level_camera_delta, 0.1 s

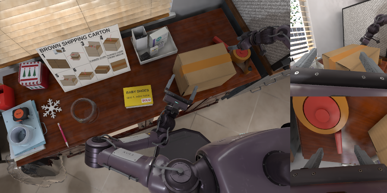R 533 959 601, -34 87 36, -71 1 -71, 79. L 187 813 298, 43 -10 90, 90 15 -41, 110. Base. Camera 1065, 0 96 27, 100 0 0

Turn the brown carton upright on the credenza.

R504477492503493496531 L508516493508498497500 B500500500
